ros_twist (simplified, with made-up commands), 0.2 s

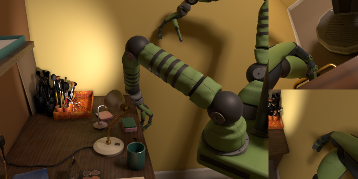R 563 -219 494, 0 0 -100, 100 0 0, 118, tips 15 -28 141, 23 110 144, 6 110 144. L 561 53 23, 17 17 -97, 68 69 24, 0, tips 14 -34 147, 23 -46 143, 6 -44 141. Camera -180 1053 765, 57 -73 -38, -78 -62 1

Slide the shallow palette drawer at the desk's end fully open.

right_twist: {linear: {x: -0.002, y: -0.003, z: 0.000}, angular: {x: 0.00, y: 0.00, z: 0.00}}
right_gripper: {position: 0.118}
right_thumb: {thumb_x: 0.000, thumb_y: 0.000, thumb_z: 0.000}
right_index: {index_x: 0.000, index_y: 0.000, index_z: 0.000}
right_middle: {middle_x: 0.000, middle_y: 0.000, middle_z: 0.000}
left_twist: {linear: {x: -0.029, y: -0.028, z: 0.000}, angular: {x: 0.00, y: 0.00, z: 0.00}}
left_gripper: {position: 0.000}
left_thumb: {thumb_x: 0.000, thumb_y: 0.000, thumb_z: 0.000}
left_index: {index_x: 0.000, index_y: 0.000, index_z: 0.000}
left_middle: {middle_x: 0.000, middle_y: 0.000, middle_z: 0.000}
